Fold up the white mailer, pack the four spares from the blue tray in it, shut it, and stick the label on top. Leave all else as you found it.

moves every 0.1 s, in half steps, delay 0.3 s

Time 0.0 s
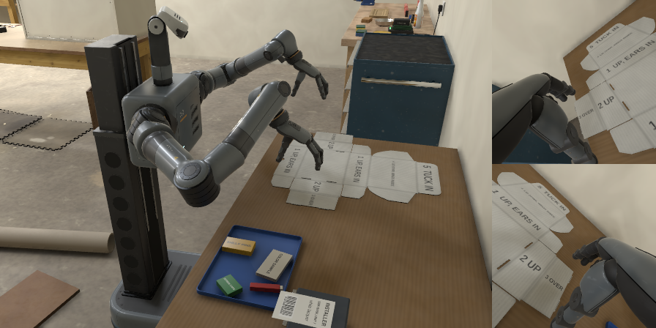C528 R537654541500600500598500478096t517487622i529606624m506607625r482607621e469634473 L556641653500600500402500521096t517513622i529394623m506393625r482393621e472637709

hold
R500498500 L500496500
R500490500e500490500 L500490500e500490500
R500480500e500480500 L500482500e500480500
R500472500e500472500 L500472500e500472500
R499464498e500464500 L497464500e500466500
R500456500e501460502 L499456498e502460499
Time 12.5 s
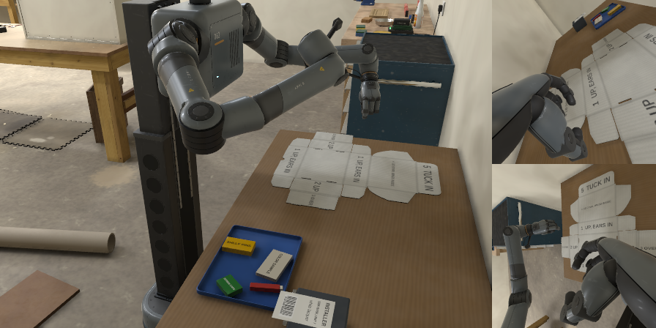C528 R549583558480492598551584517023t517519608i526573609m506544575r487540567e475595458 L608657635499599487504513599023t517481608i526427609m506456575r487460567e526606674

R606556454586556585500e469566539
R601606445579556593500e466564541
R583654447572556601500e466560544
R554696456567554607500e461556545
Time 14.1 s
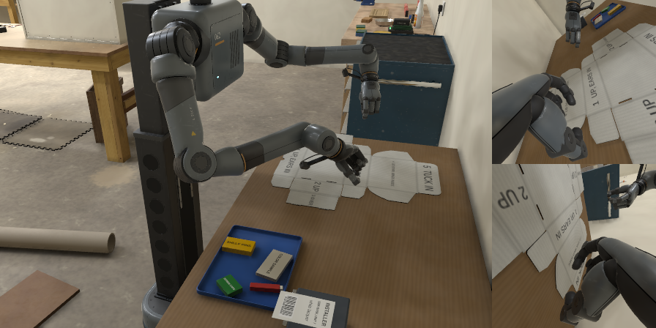C528 R584667535552583482538496593023t517519608i526573609m506544575r487540567e470629492 L609658635499599487504513599023t517481608i526427609m506456575r487460567e526606674

R495476519524506532500e529498518
R492476519521504527500e525496516
R491478517519502521500e518498514
R493482513514502515500e513498510
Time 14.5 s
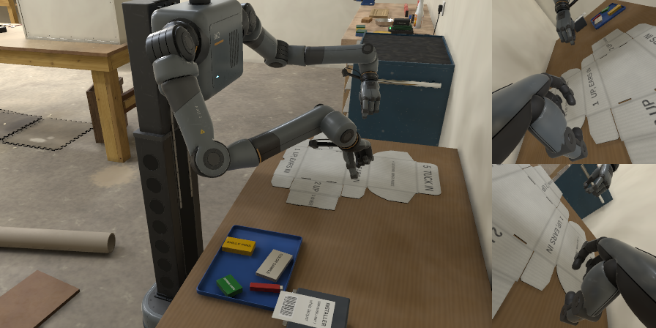C528 R582663538526597496549490587023t517519608i526573609m506544575r487540567e476629496 L608658635499599487504513599023t517481608i526427609m506456575r487460567e526607674

R496488508507500510500e510498507
R498494504504500505500
R500498500501500502500
hold
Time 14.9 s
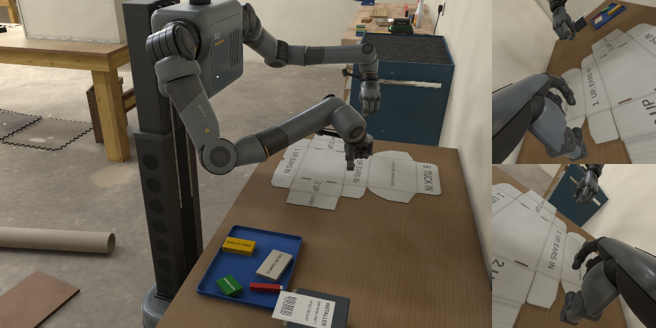C528 R580658542509599510553487584023t517519608i526573609m506544575r487540567e480629499 L608657635499599487504513599023t517481608i526427609m506456575r487460567e526607674

hold
hold
hold
hold
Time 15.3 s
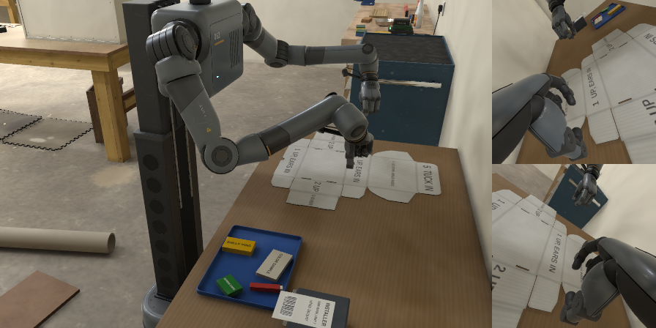C528 R580657543507599511553487584023t517519608i526573609m506544575r487540567e481628499 L608657635499599487504513599023t517481608i526427609m506456575r487460567e526607674

R497500500
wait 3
R502546493 L501544494
R503590490 L503590490
R503606490 L503608490
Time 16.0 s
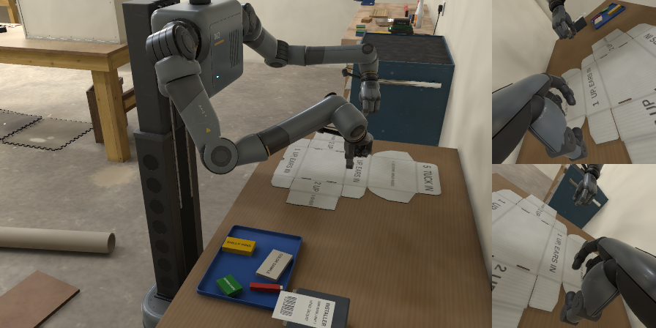C528 R579658543507599511553487584023t517519608i526573609m506544575r487540567e481628499 L608657635499599487504513599023t517481608i526427609m506456575r487460567e526607674

R504604495e500500503 L502604493502500499500
R500592497e506496495 L500590497
R499572498e507496500 L497572500
R500540503 L499540498
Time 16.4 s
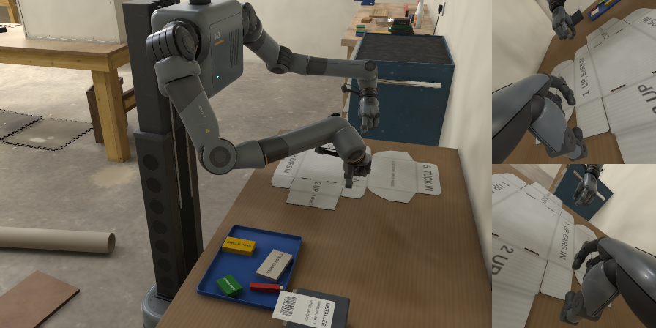C528 R580676541507599511553487584023t517519608i526573609m506544575r487540567e479629500 L609676633499599487504514599023t517481608i526427609m506456575r487460567e528611669

R502512506 L498512494
R504508512 L495510486
R507506520e508498497 L494510482
R507506522e510496493 L494510479
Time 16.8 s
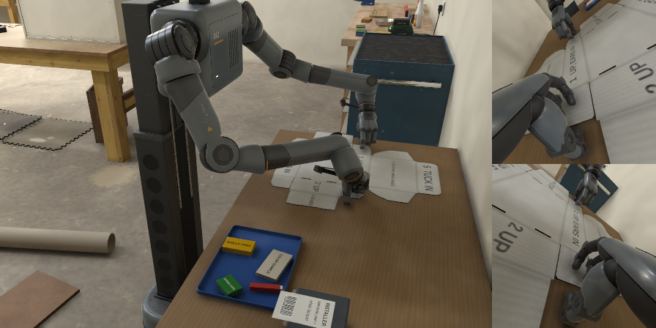C528 R580688541507599511553487584023t517519607i526573609m506544575r487540567e481628500 L609688633500599487504513599023t517480607i526427609m506456575r487460567e532614662

R506506518e508496497 L491510479t501501501
R504506512e504498499 L493508485
R502506509 L494510489t502500501
hold
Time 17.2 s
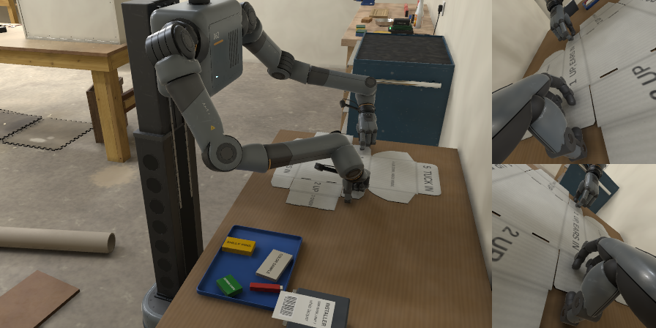C528 R581688544507599510553487584023t517519607i526573609m506544575r487540567e483628500 L608688630500599488504512599023t517481607i526427609m506456575r487460567e530615662

hold
R497498492t501502501 L491502479t503498501
R493490480t501503501 L486492465
R492480473t502503500 L486482458t503497500
R492470476t502504499 L486472455t502496499
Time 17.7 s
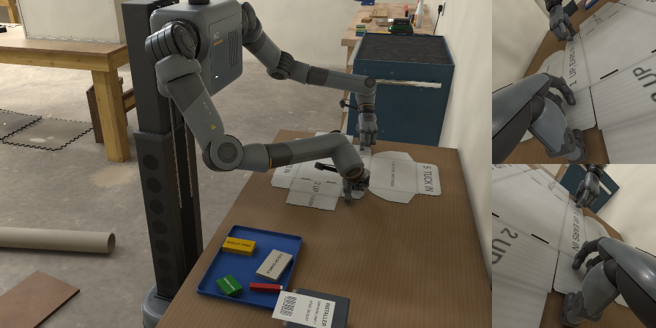C528 R581688544507599510553488584024t516518608i526573609m506544575r487540567e483627499 L608687629500599489504511599025t516483608i526427609m506456575r487460567e529615663

R492458483t502505498 L482460451t501495498
R495452496t502506498 L481454446t501494497
R505450519t502507498 L481452446t502492497
R512454539t502507498 L480456445e490496510
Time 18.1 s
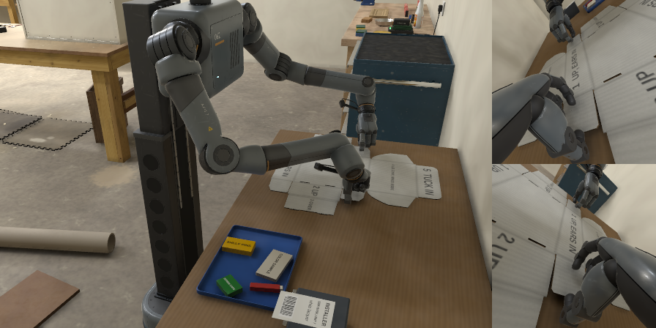C528 R580685538507599510553487584026t517516609i526573609m506544575r487540567e480627495 L606684622500599488504512599027t518485610i526427609m506456575r487460567e527616664

R517464552t502507498 L478468439t502491498e492500506
R518478559t502507498 L478486436t502492499
R521502567 L476510433
R524528570t501503500e530496530 L476534433
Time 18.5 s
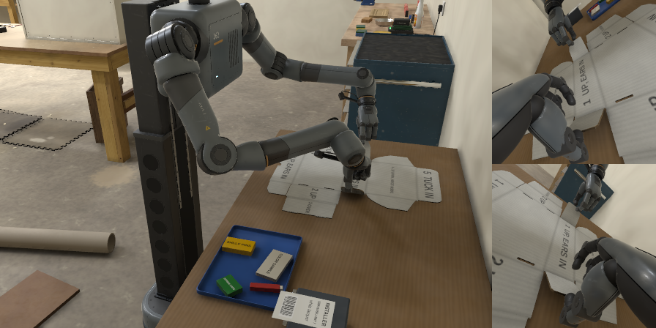C528 R580673542507599510553487584024t517518607i526573609m506544575r487540567e482626495 L602672612501599489504511599025t517483607i526427609m506456575r487460567e524615667

R520552563e532490518 L478554439t500503501
R519564554t499495503e533484510 L485558444t500504502
R512558541t499496503e533480507 L487558457t499504502
R504558525t499496503e524486512 L488558474t499504502
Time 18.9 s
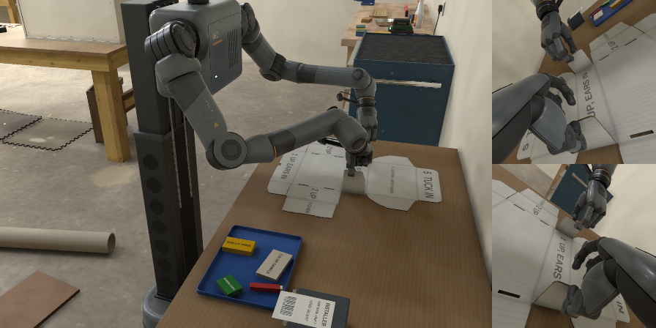C528 R584674555507599511553488584017t519525605i526573609m506544575r487540567e489625500 L597674597500599488504512599017t519475606i526427609m506456575r487460567e523619663

R501536512t499496502e513496510 L493536488t499504501
R500504507500500500500i500503500 L495504494t499504502
R495468491 L501470512i500496501
R488428471t500497502i500505500 L507430532t500503503i501495501
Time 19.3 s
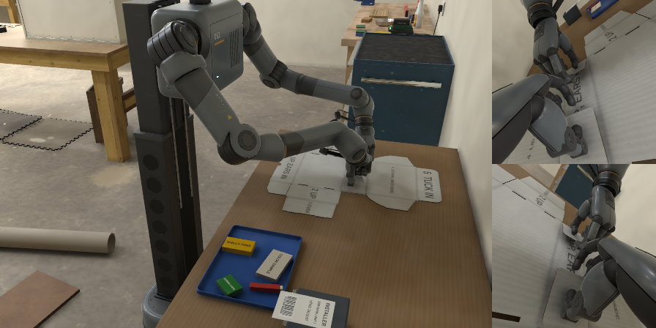C528 R587686562507599511553487584020t518521608i526571609m506544575r487540567e494622501 L596686590499599488503512599019t518478606i526429609m506456575r487460567e523622658

R471412449t500498500i500502499 L507412558t500502501
R449420441t500500499i500499500 L493420573t500500499i500500499
R428450449500496500500i500499500 L471448580498506501500t500499499i500501500
R410478465500490500500 L448480580498510501500i500501500
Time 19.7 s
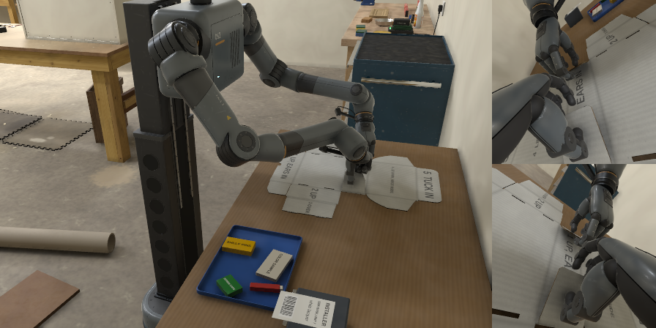C528 R585676558507599511553487584024t517518609i527575609m506544575r487540567e489621493 L597676595499599487504513599025t517482609i526426609m506456575r487460567e522619664

R401504483501486502500 L432506575500512500500
R394518493500486503500 L420520569500514500500
R390524498500484503500 L413524564500516503500
R390524498501484502500 L413524561501516502500
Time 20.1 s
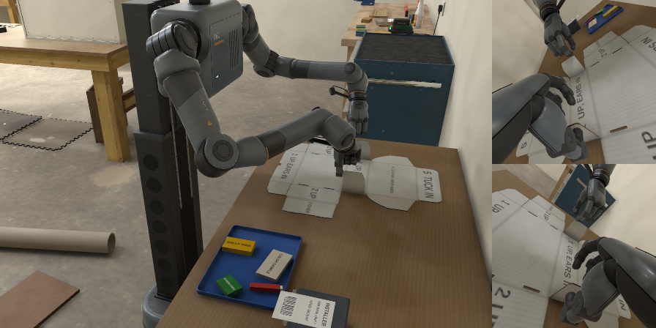C528 R571667549508599511550487586024t517518608i526574609m506544575r487540567e478621483 L590667610499599487507513599024t517482608i526426609m506456575r487460567e515615673

R395524498500486500500 L416526562500514500500
R396528499500486500500 L417528563501514502500
R400536498501486502500 L421536561501514502500
R413548499500486503500 L431546551500512500500
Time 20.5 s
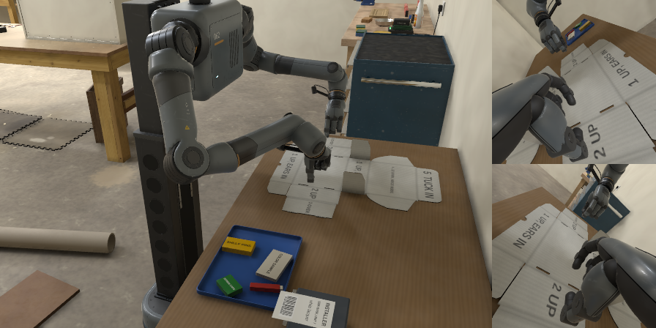C528 R545673547506599512539487591024t517519608i526574609m506544575r487540567e456621474 L569672626498599487520513597024t517481608i526426609m506456575r487460567e495610684

R449562499 L458562530501508502500
R483568501 L486568511
R501544502 L500546500
R505514506500500500500 L501514494500500500500
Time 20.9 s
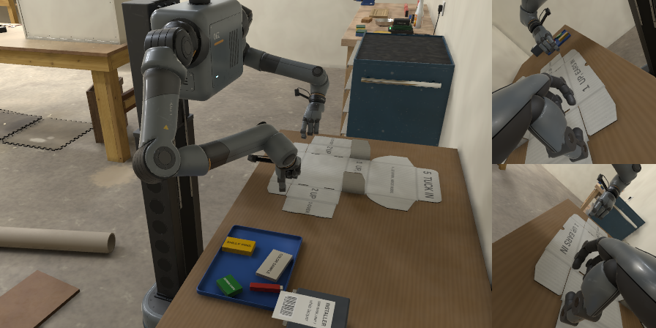C528 R526680547504599512530487594024t517519608i526574609m506544575r487540567e446618472 L554679637497599487528513595024t517481608i526426609m506456575r487460567e486607686

R504508512 L495510486
R506508518 L494510479
R509506521t500501501 L493508478
R509506518 L494508479t499500502
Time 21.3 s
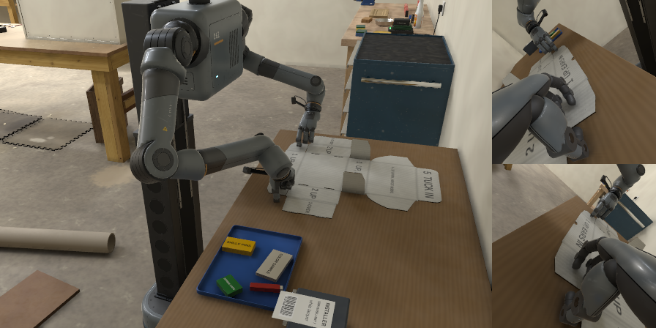C528 R524688548504599512530488595024t517518607i526574609m506544575r487540567e445620474 L552688638497599489529512595024t518481606i526426609m506456575r487460567e486609684

R506506511t500501502 L496508485
Lt499498502
Rt499502501
Rt499503501
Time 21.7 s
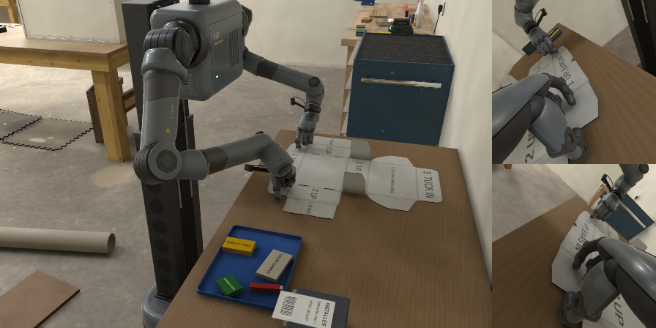C528 R525688550504599511530488595024t518518607i526574609m506544575r487540567e447622475 L551687635497599489530511595025t518482607i526426609m506456575r487460567e486609684

R503506508 L498510491t499496501
R502500506t499504501 L498502491
R502492506 L498492491t499495501
R505482506t500505500 L498482491t499494500
R505472509t500506499e498500501 L497472490t500493499
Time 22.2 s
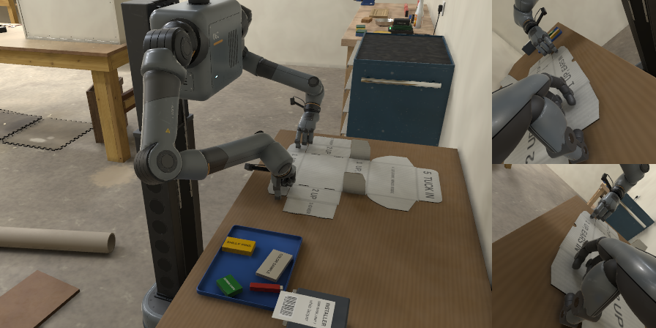C528 R525688551504599511530488595026t517516608i526574609m506544575r487540567e447622476 L551687635497599489529511595026t517484608i526426609m506456575r487460567e485609684

R504460515t500507498e501502504 L495462484t500492498
R505454524t501508497 L492454476t501491498
R511450534t501509497 L488452464t501490497
R515452546t502510497 L485456454497500502500t502489497
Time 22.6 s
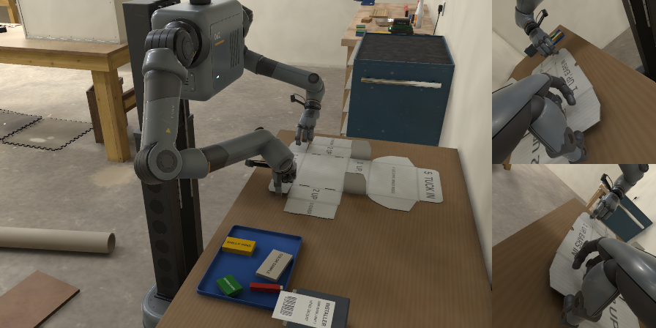C528 R525683552504599511530488595027t516515610i526574609m506544575r487540567e446622475 L551682634497599489529512595027t516485610i526426609m506456575r487460567e484607685

R518464557t502511497 L482466443t502489497
R519480561 L480480437t502490498
R521506567 L477506434
R521530570 L477530434t502496500
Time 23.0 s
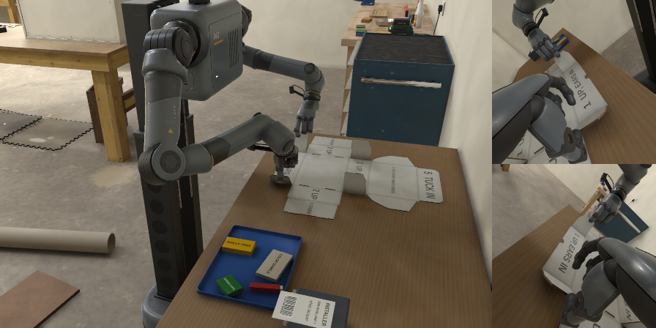C528 R527673558504599511530488595025t516518607i526574609m506544575r487540567e449622476 L549672627497599489529511595025t516482607i526426609m506456575r487460567e483605687

R522536564t501501501 L481538439t501499501
R516548553t500499501 L480548445t501501502
R512558539t500497502 L486558458t500503502
R508560524t500496502 L491560475t500504502
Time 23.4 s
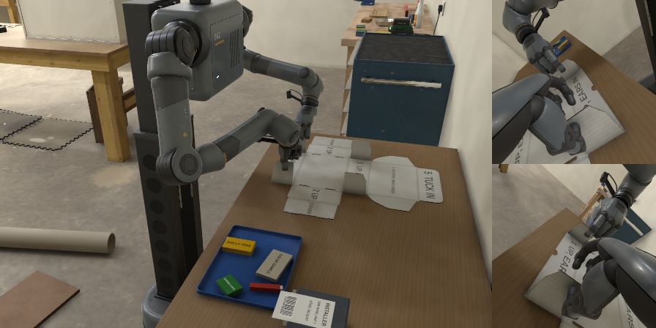C528 R532675573503599512530488595016t518526605i526574609m506544575r487540567e457628485 L545674613496599488529513595016t518474605i526426609m506456575r487460567e483608685

R504538512t500495502 L496538488t500505501
R501504504t499495501 L498504494t499505501
R494472489i500505500 L503470510t499505502i501495500
R492436470t499495502e482490473 L512434531t499505502
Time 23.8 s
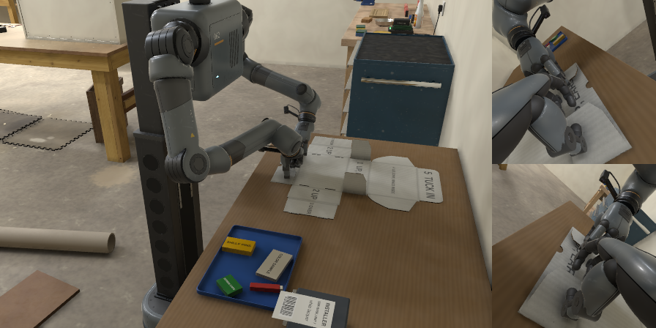C528 R534686579504599512529487595018t519523606i526570609m506544575r487540567e461632493 L542685606496599488529513595017t519477606i526430609m506456575r487460567e485614680

R487422447e477480457 L519420551t499504501
R480428432t500499500i500499500e475472444 L524428565t500501500i500501500e494468525
R486446420i500499500e474464439 L538446572t500499499i500501500
R496466410t500501499e475460441 L553464575500498500500
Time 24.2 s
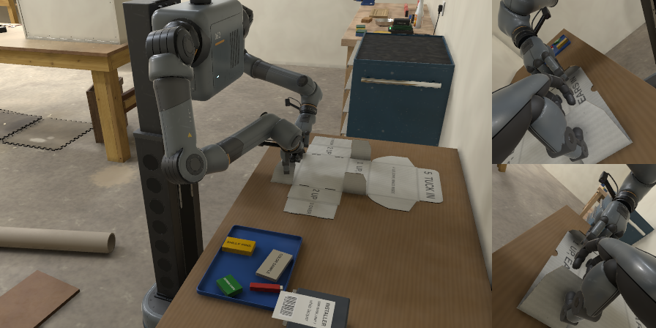C528 R533677575504599513530487595024t517518608i527575609m506544575r487540567e459631490 L544676611496599487529513595024t517482608i526426609m506456575r487460567e484611683

R511492406e480460447 L566492573501494502500
R519514407e490464457 L574514564501490502500
R524524406e496468465 L577524562500488500500
R525528405 L576526560500488500500
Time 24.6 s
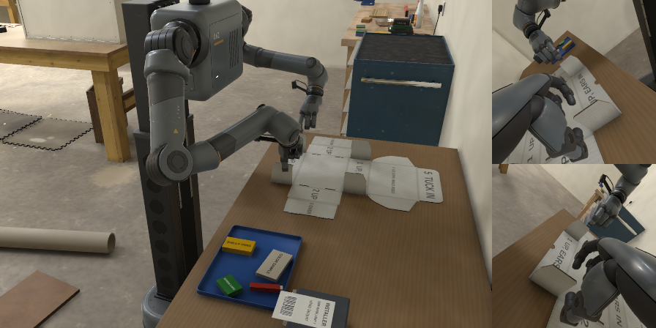C528 R531667557504599512530487595024t517518608i526574609m506544575r487540567e453623477 L553666627497599487528513595024t517481607i526426609m506456575r487460567e485605687

R525528408 L576526560502488499500
R525530411 L575530558502490499500
R522540417 L567540554502490499500
R519554430 L557552545502492499500
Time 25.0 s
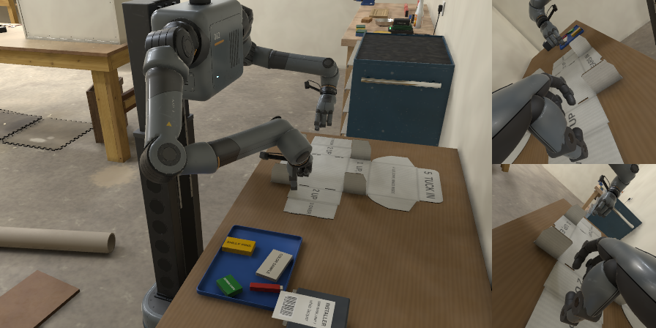C528 R536673536504599512530487595023t517519607i526574609m506544575r487540567e451616469 L570672640497599486519514597024t517481607i526426609m506456575r487460567e494607685

R511562459 L534562527
R503562488 L510562510502498499500
R500538503 L499540498
R500512507 L495512494
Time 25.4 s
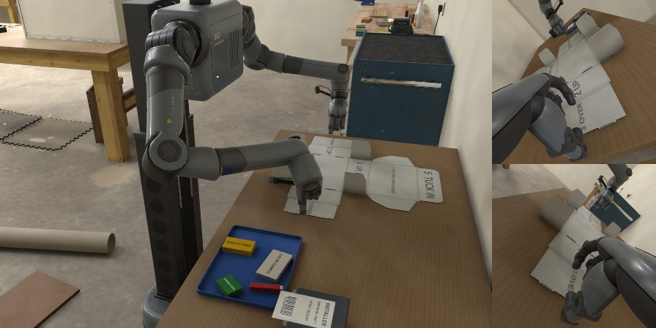C528 R541683519504599512530487595023t517519607i526574609m506544575r487540567e453614467 L583681651498599486513514598024t517481607i526426609m506456575r487460567e507610681

R501508514 L495508486
R504508522t500500502 L495506481t500500502
R505506524 L493506478
R504506522 L493506480
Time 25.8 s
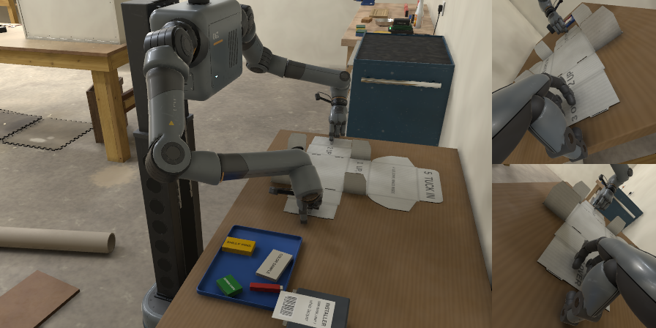C528 R541688519504599512530488595023t517519606i526574609m506544575r487540567e455616469 L583688651499599487513513598023t517481606i526426609m506456575r487460567e510613677

R504506515t500499502 L493506488
Rt500500502
L497508492
Lt502498501
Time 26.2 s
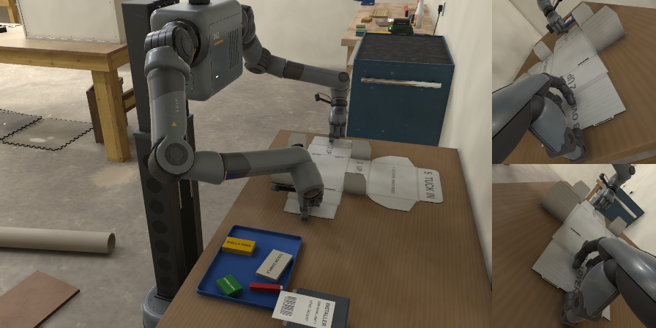C528 R542688522504599511530488595024t517518607i526574609m506544575r487540567e456617470 L583687648499599488513512598024t517482608i526426609m506456575r487460567e508613678

Rt499502501
R500502507 L497500492t502498500
R499492508t499503501 L495492494t502497500
R502482509 L497482492t502496499
R502472509t500505499 L495470491t501495499
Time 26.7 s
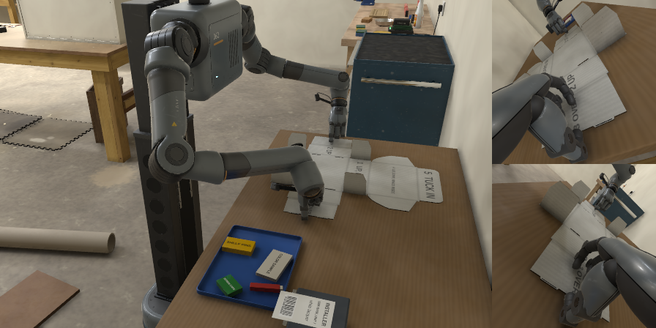C528 R543688523504599511530488595025t517517608i526574609m506544575r487540567e456617470 L583687648499599488513512598025t516483608i526426609m506456575r487460567e508613678

R502460516 L492460483
R504454525t501507498 L489456476t501494498
R509450538t501508497 L488454464t502493497
R514454547t501509497 L485456454t502492497
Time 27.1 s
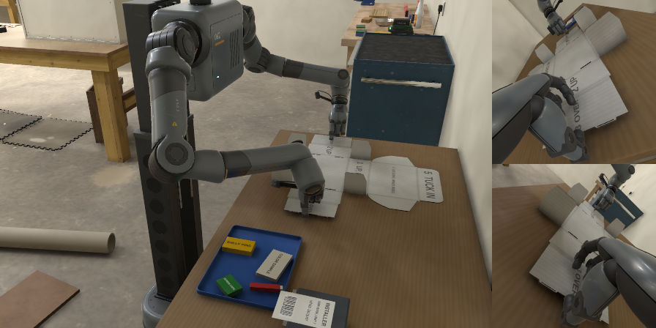C528 R543685523504599512530488595027t517515610i526574609m506544575r487540567e456616469 L583684647499599487513513598026t517484609i526426609m506456575r487460567e507612679

R515464559t501510496 L482466443t502491497
R517478565t501510497 L479482440
R517506562t501509498 L481508442
R514526555t501506500 L482528451t501496500
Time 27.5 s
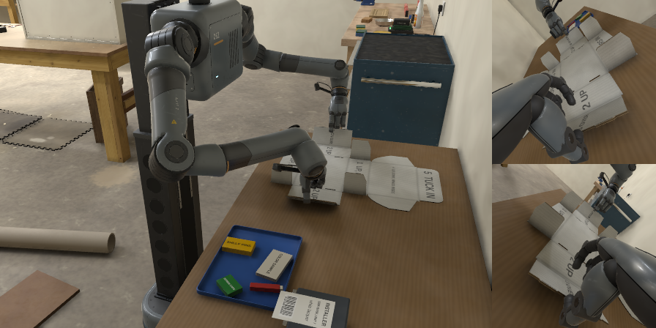C528 R544674528504599511530488595027t517515608i526574609m506544575r487540567e457615468 L581673642499599488513512598026t517483607i526426609m506456575r487460567e504610682

R510522533t501502501 L488530471
R504506505t501500501 L496524498t498507504
R488510461t500499501 L512512539t499505503
R473512425t500498501 L522510574t499505503
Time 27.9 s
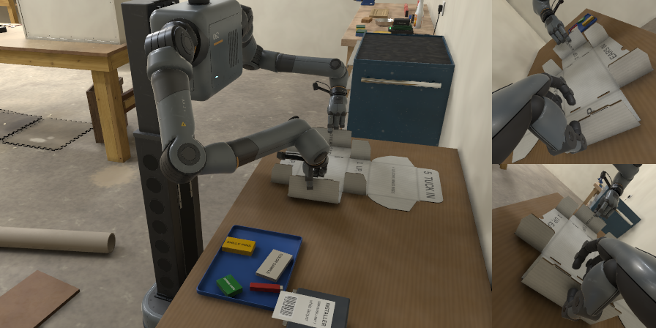C528 R548674541503599512530488595018t517524605i526574609m506544575r487540567e463619473 L577672629499599488513512598015t519473604i526426609m506456575r487460567e501612681

R474488427t500498501 L522484571t499504502e515478513
R485456454t500497501 L515454546t499502500
R501434502t499497501 L500436500t500501499
R514428545 L486428455t500500499
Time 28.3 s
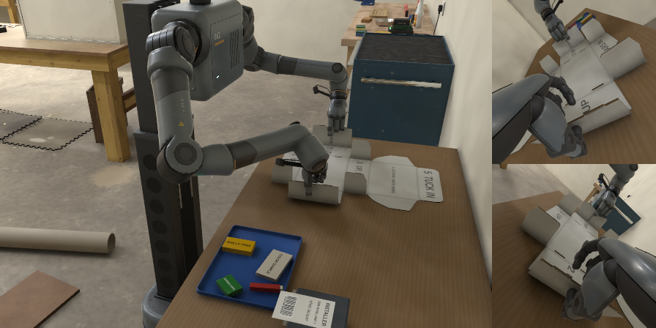C528 R545676533504599512530487595019t518523607i526574609m506544575r487540567e459616470 L579675638498599487512513598021t518479608i526426609m506456575r487460567e503611681

R524430570 L476430430
R524440575 L476442425
R515466546 L483468452
R505490516 L495490484
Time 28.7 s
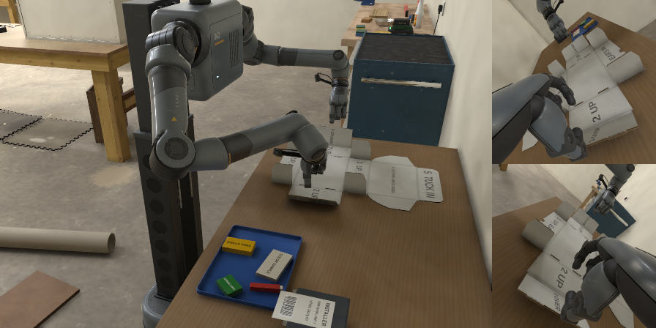C528 R545663532504599512530487595022t517520608i526574609m506544575r487540567e458612466 L580662639499599487513513598023t517481608i526426609m506456575r487460567e502606685

hold
hold
hold
hold
